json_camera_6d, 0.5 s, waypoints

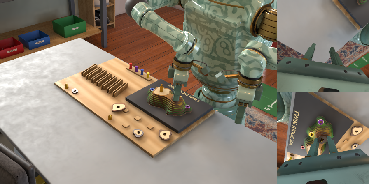R 142 11 1170, -10 83 55, -11 55 -83, 30. L 325 74 999, -3 83 56, 35 -52 78, 48. Base. Camera 755, 3 -83 -56
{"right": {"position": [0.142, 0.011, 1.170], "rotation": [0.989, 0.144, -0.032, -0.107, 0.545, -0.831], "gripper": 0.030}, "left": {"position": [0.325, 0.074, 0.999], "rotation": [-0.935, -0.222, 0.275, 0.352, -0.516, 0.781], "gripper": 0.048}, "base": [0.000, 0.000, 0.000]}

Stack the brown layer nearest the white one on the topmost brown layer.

{"right": {"position": [0.141, 0.010, 1.171], "rotation": [0.985, 0.171, -0.022, -0.110, 0.523, -0.845], "gripper": 0.000}, "left": {"position": [0.325, 0.073, 0.999], "rotation": [-0.935, -0.222, 0.275, 0.352, -0.516, 0.781], "gripper": 0.048}, "base": [0.000, 0.000, 0.000]}
